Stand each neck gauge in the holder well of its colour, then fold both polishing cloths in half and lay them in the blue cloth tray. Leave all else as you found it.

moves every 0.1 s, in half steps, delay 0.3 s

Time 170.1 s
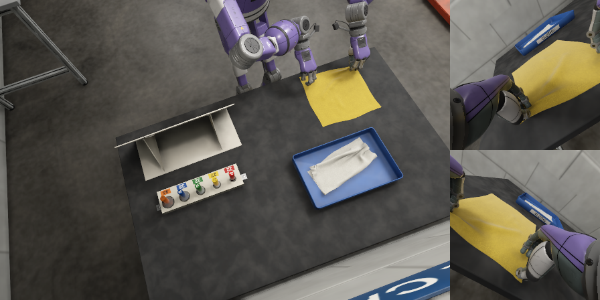C567 R564766441502600490530490405032t515523624i524570625m506570626r490540566e500699424 L615769456502600493470507595000t515458623i523443625m506445624r490458557e625705553

R502510501
R500506500
R500504500
hold
hold
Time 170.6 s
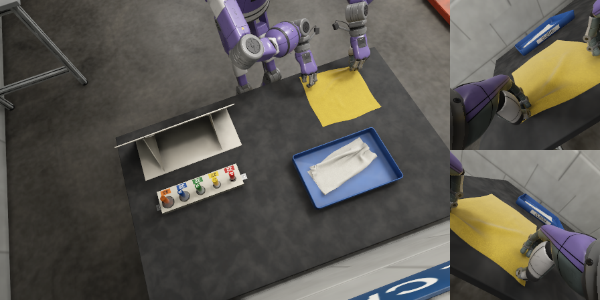C567 R565768440504599488530488405032t515524624i524570625m506570626r490540566e500700425 L615769456502600493470507595000t516458622i523443625m507446624r490457556e625705553

hold
Rt501499500
R501502496
R503502490t501498500
R505502486
R506502482
R506502482t501503500
R504502481t502504500
R505502484t501505500
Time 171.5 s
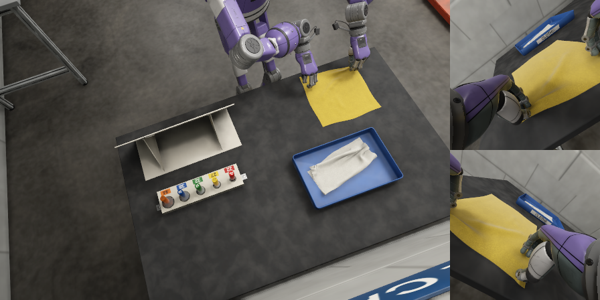C567 R566768439504599489530488405036t514520624i524570625m506570626r490540566e500700424 L615769456502600493470507595000t516458622i523443625m507446624r490457556e625705553

R504502485t501505500
Rt501505500
R502502494t501505500
Rt500504499
Rt500504499
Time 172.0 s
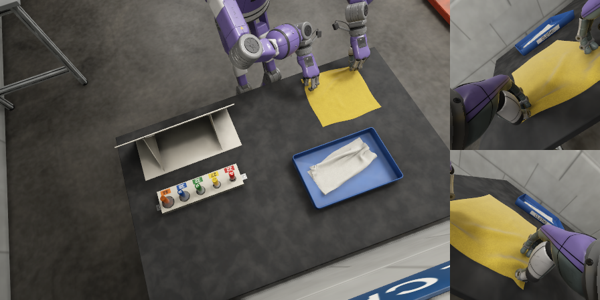C567 R567768436504599489530488405034t515521625i524570625m506570626r490540566e499699424 L615769456502600493470507595000t516458622i523443625m507446624r490457556e625705553

hold
hold
Rt499500500
R499500502502500501500m500499500
R499502504503500502500t500505499i500497499m500497499r500500499
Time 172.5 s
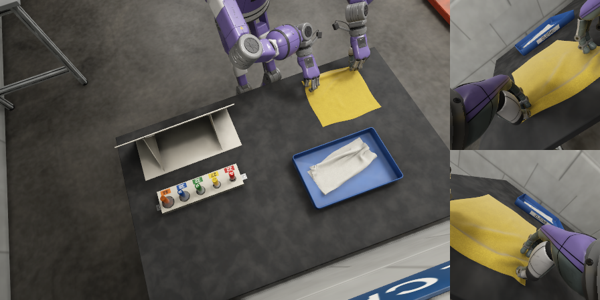C567 R567768435504599488530488405029t516526624i524570625m506570626r490540566e499698424 L615769456502600493470507595000t516458622i523443625m507446624r490457556e625705553

R498502506503500502500t500501500i500498500m500497500r500500501
R498502509504500501500t500503500i500496500m500495500
R498502509506500502500r500500501
R500502507506500502500i500496500m500495500
R498502506506500502500t500502501i500496500m500495500
R497504508i500496500m500495500
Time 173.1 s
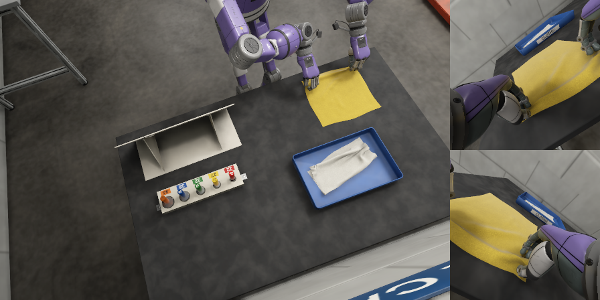C567 R566769436503600491530491405023t515529624i524567625m506566625r490540567e499699424 L615769456502600493470507595000t516458622i523443625m507446624r490457556e625705553

R498504506503500502500t499503500i500496500m500496500
Rt499503500i500496500
Rt500503499i500498500m500497499r500500499
Rt500511496i499495498m500493497r500500497
R500502500t501518493i498492497m500490495
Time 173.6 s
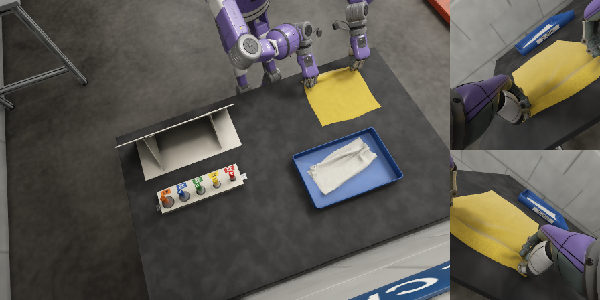C567 R566769438501600495530495405012t516534624i524562625m506560625r490540567e499699424 L615769456502600493470507595000t516458622i523443625m507446624r490457556e625705553

Rr500500497
Rr500500497
Rr500500497
Rr500500497
Ri500494498m499493497r500501497
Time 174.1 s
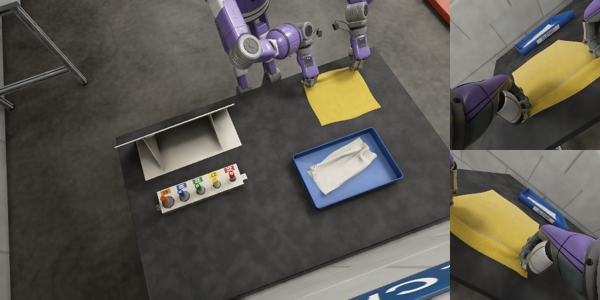C567 R566769438501600495530495405000t516542622i523557624m507555624r490540563e499699424 L615769456502600493470507595000t516458622i523443625m507446624r490457556e625705553

hold
R501494498t501511496r500501497 L500502503t501487495i499510497m499507497
R502486497t501510497m499494498 L502494501t501488495i499509497m499506497
R502472494i499495499r500501498 L502478497t501489496
R502460494 L503460492
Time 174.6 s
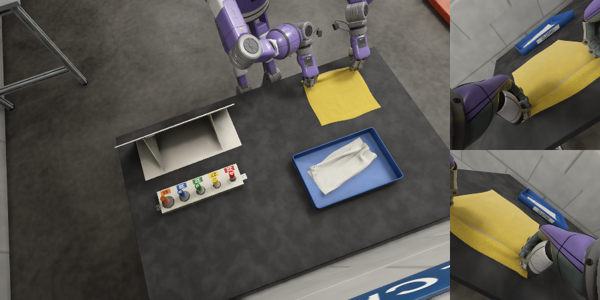C567 R566769438501600495530495405000t516542622i523556624m506555624r490541558e499699424 L615769456502600493470507595000t516458622i523443625m507446624r490457556e625705553

R503456492m500493497r500502499 L502456491
R503464492 L502464494
R501478496i499494498 L501476496
Lm499506498
hold
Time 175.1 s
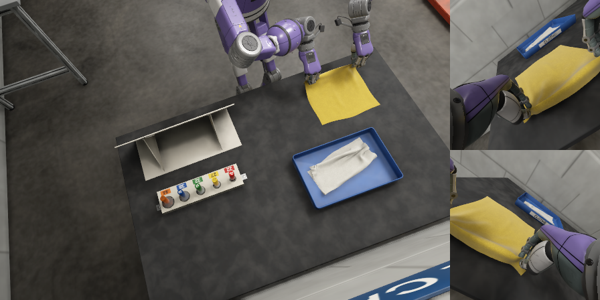C567 R567761437501600495530495405000t515542622i523556625m506554624r490543556e499694422 L615762455501600494470506595000t516458623i524445625m507446624r490457556e626703553

hold
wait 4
R499484494501494498500 L501484496503504500500
R500466490501490498500 L501466488503510500500
R502442481501488498500 L502440481503512500500
R502422477500486500500 L502420477502510501500
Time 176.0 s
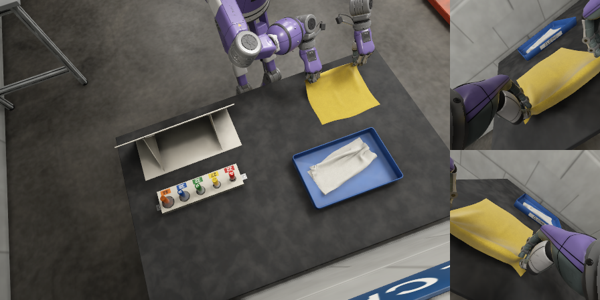C567 R567759436501600495530495405000t516542622i524556625m506554625r490543555e498693421 L615760454502600494470506595000t516458623i524445625m506446625r490457556e627702553

R502408474502486501500 L503406472502510501500
R502402471502486501500 L503400470502510501500
R502402471502486501500 L503400470502510501500
R502400471500486500500 L503398470502510501500
R503402472502486501500 L504400471503510500500e510476453
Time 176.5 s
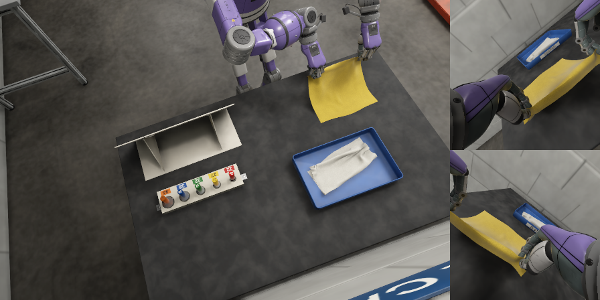C567 R567745432502600496539495408000t516542622i524556625m506554625r490543555e493682417 L616746450501600496477504597000t516458623i524445625m506446625r490457556e629697548

R503402472502486501500 L503400470501510498500
R503406472502486501500 L502404471500510500500
R502410474500486500500 L502410474500510500500
R501430478500486500500 L503428480502512501500
R501454486500488500500 L501452486502510501500
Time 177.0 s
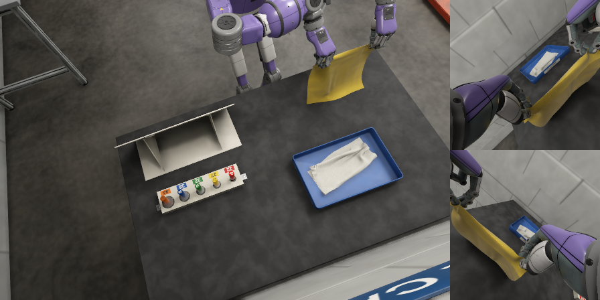C567 R568720425502600497550497413000t516542622i524556625m506554625r490543555e485666415 L617720443501600497486503599000t516458623i524445625m506446625r490457556e632692537

R500478493 L500476493500506500500
R501490498500498500500
hold
R500500500
hold
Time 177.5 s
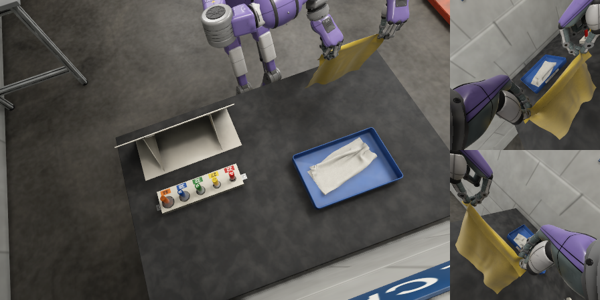C567 R568702420502600498560497420000t516542622i524556625m506554625r490543555e481659415 L617702437500600498496502600000t516458623i524445625m506446625r490457556e632688527

hold
hold
hold
hold
hold
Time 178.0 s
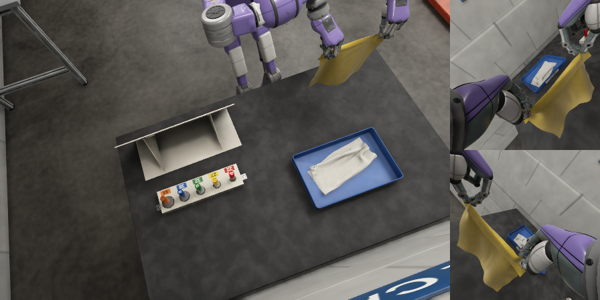C567 R568702420502600498560497420000t516542622i524556625m506554625r490543555e481659415 L617702437500600498496502600000t516458623i524445625m506446625r490457556e632688527

hold
hold
hold
hold
hold
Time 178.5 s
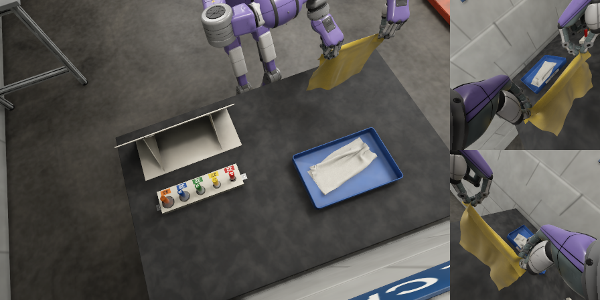C567 R568702420502600498560497420000t516542622i524556625m506554625r490543555e481659415 L617702437500600498496502600000t516458623i524445625m506446625r490457556e632688527

hold
hold
hold
hold
hold
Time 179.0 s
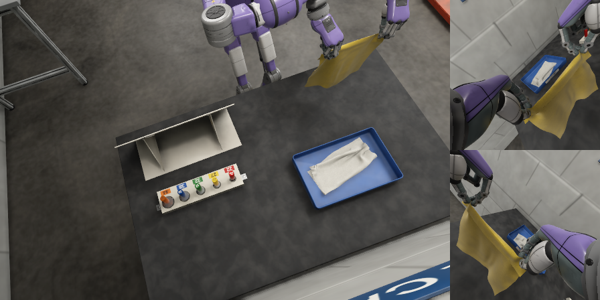C567 R568702420502600498560497420000t516542622i524556625m506554625r490543555e481659415 L617702437500600498496502600000t516458623i524445625m506446625r490457556e632688527

hold
hold
hold
hold
hold
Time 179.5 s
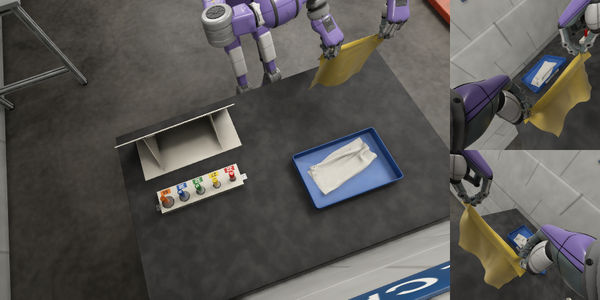C567 R568702420502600498560497420000t516542622i524556625m506554625r490543555e481659415 L617702437500600498496502600000t516458623i524445625m506446625r490457556e632688527

hold
hold
hold
hold
hold
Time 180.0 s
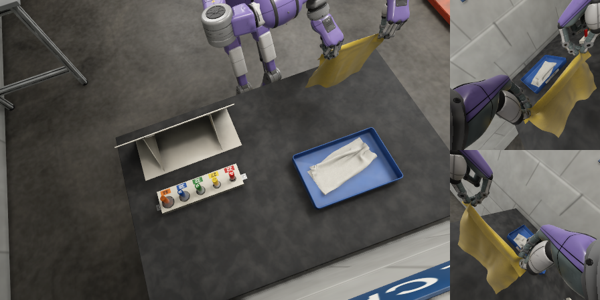C567 R568702420502600498560497420000t516542622i524556625m506554625r490543555e481659415 L617702437500600498496502600000t516458623i524445625m506446625r490457556e632688527

hold
hold
hold
hold
B503498500
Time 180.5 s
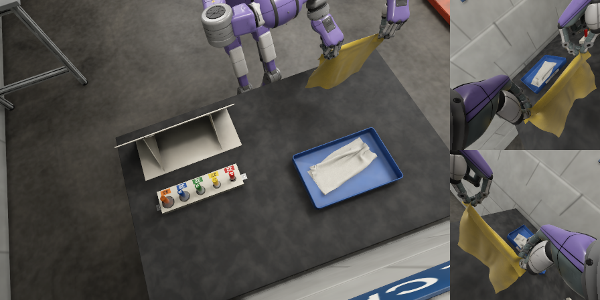C567 R568702420502600498560497420000t516542622i524556625m506554625r490543555e481659415 L617702437500600498496502600000t516458623i524445625m506446625r490457556e632688527

B510494500
B519487500
L500502493 B529481499
B538475499
B546470499
B551467499
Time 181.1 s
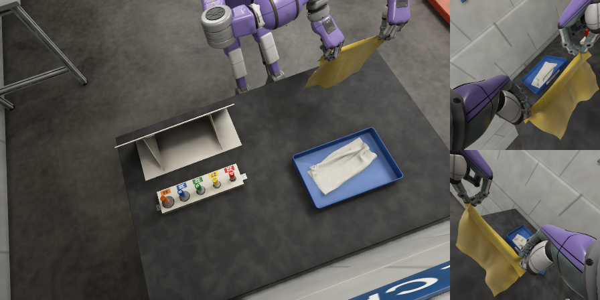C567 R568701418502600497560497420000t516542622i524556625m506554625r490543555e481659411 L617701435500600497496503600000t516458623i524445625m506446625r490457556e632688523

B554465499
B557463499
B557462499
B555464499
B552466499
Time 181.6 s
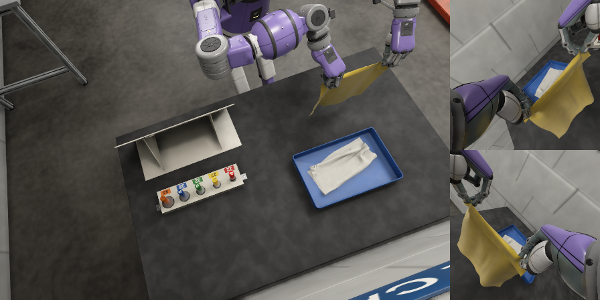C567 R565702388502600498559497420000t516542622i524556625m506554625r490543555e478659383 L614702405500600498496502600000t516458623i524445625m506446625r490457556e629688494

B546470499
B539474499
B530480499
B522486500
B512493500
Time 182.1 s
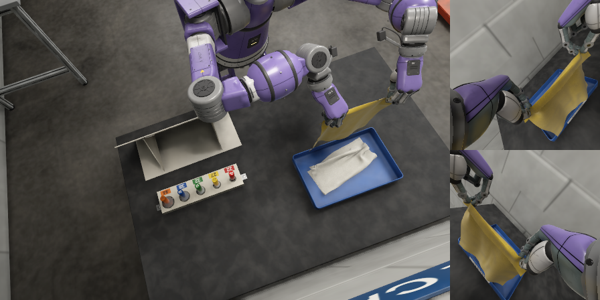C567 R561702354502600498559497419000t516542622i524556625m506554625r490543555e474659350 L610702371500600498497502600000t516458623i524445625m506446625r490457556e626688461

hold
hold
hold
hold
hold
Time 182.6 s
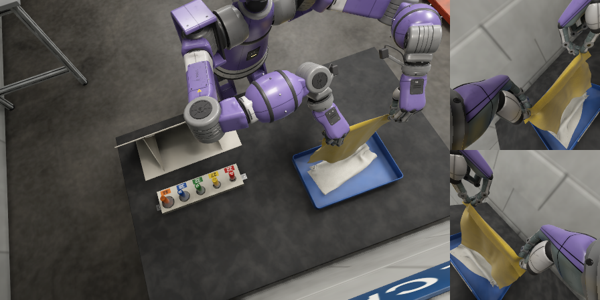C567 R560702342502600498559497419000t516542622i524556625m506554625r490543555e473659338 L609702359500600498497502600000t516458623i524445625m506446625r490457556e625688449

hold
hold
hold
hold
hold
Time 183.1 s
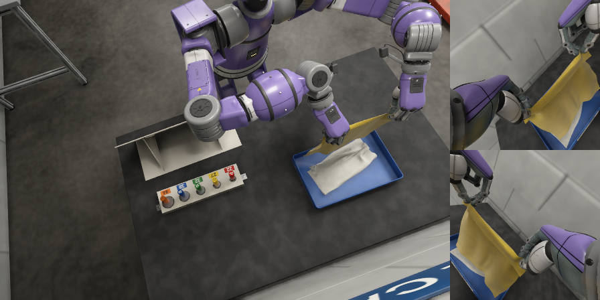C567 R560702343502600498559497419000t516542622i524556625m506554625r490543555e473659339 L609702359500600498497502600000t516458623i524445625m506446625r490457556e625688449

hold
hold
hold
hold
hold
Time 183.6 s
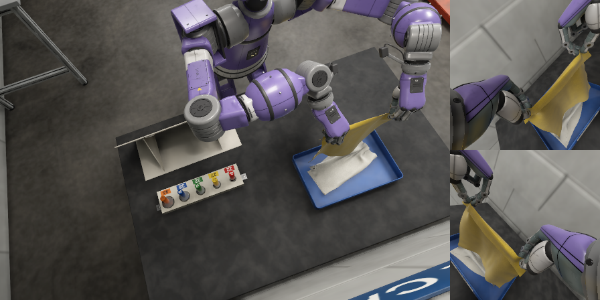C567 R560702343502600498559497419000t516542622i524556625m506554625r490543555e473659339 L609702359500600498497502600000t516458623i524445625m506446625r490457556e625688449

hold
hold
hold
hold
hold
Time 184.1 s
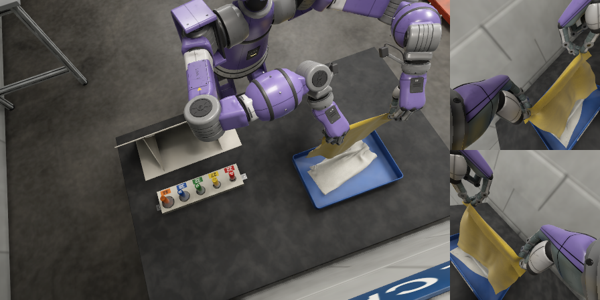C567 R560702343502600498559497419000t516542622i524556625m506554625r490543555e473659339 L609702359500600498497502600000t516458623i524445625m506446625r490457556e625688449

hold
hold
hold
hold
hold
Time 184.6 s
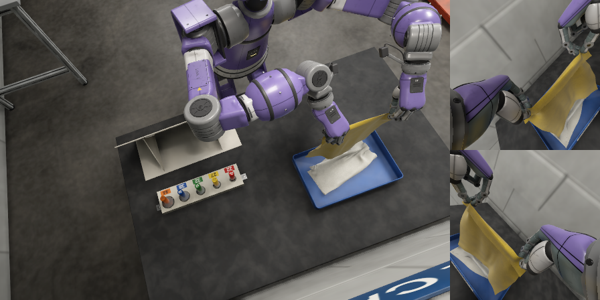C567 R560702343502600498559497419000t516542622i524556625m506554625r490543555e473659339 L609702359500600498497502600000t516458623i524445625m506446625r490457556e625688449

hold
hold
hold
hold
hold
